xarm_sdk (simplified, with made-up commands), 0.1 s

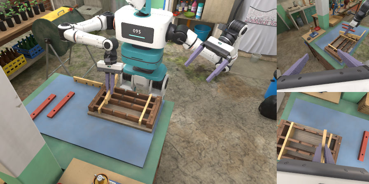R 460 -27 1006, 30 5 -95, 20 -98 1, 11. L 344 390 1193, 63 -44 -64, -57 -82 0, 128. Base. Camera 1097 391 1701, -68 -27 -68, -38 92 2
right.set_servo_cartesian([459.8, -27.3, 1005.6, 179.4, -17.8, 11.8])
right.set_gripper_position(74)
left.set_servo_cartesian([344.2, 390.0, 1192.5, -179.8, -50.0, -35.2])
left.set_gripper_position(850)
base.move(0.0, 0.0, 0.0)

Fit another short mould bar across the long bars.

right.set_servo_cartesian([466.7, 9.3, 994.5, 180.0, -18.4, 5.2])
right.set_gripper_position(1)
left.set_servo_cartesian([344.2, 390.1, 1192.2, -179.9, -50.1, -35.1])
